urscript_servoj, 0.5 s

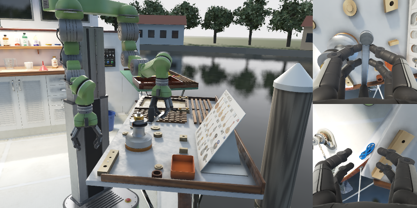R joints 25 -24 72 53 136 126 50, 434 -363 85, 0 0 -100, 49 87 0, 53, tips 18 -34 147, 18 34 147, -18 34 146, -18 -34 147. L joints -24 13 54 41 130 136 -9, 549 -19 166, 1 -2 -100, 95 30 0, 11, tips 19 15 145, 18 -12 145, -18 -12 145, -18 15 146. Torso joints 847. Base. Camera 1275 -889 549, -63 73 -28, 75 66 2
servoj([0.4377, -0.4168, 1.2606, 0.9183, 2.3673, 2.1981, 0.8698]) # right
rq_move(149) # right
set_thumb([0.018, -0.034, 0.147]) # right
set_index([0.018, 0.034, 0.147]) # right
set_middle([-0.018, 0.034, 0.146]) # right
set_ring([-0.018, -0.034, 0.147]) # right
servoj([-0.4234, 0.2328, 0.9390, 0.7156, 2.2641, 2.3798, -0.1642]) # left
rq_move(233) # left
set_thumb([0.019, 0.015, 0.145]) # left
set_index([0.018, -0.012, 0.145]) # left
set_middle([-0.018, -0.012, 0.145]) # left
set_ring([-0.018, 0.015, 0.146]) # left
set_torso([0.847])
set_base([0.000, 0.000, 0.0000])

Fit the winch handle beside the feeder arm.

rq_move(148) # right
set_ring([-0.018, -0.035, 0.146]) # right
servoj([-0.6213, 0.2208, 1.1111, 0.6503, 2.1598, 2.5503, -0.3186]) # left
rq_move(255) # left
set_thumb([0.018, -0.014, 0.128]) # left
set_index([0.018, 0.029, 0.116]) # left
set_middle([-0.018, 0.029, 0.116]) # left
set_ring([-0.018, -0.027, 0.118]) # left
set_base([0.000, 0.000, 0.0002])
